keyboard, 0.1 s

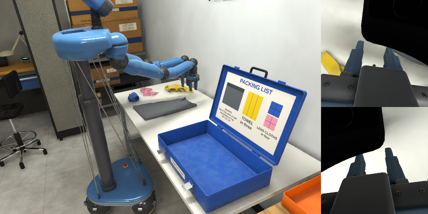R 225 685 1733, 0 100 0, 89 0 45, 39. L 171 683 1842, 0 100 0, -89 0 -45, 40. Base. Camera 850, -3 43 90, 100 7 0

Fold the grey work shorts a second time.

R> f10 L> f9
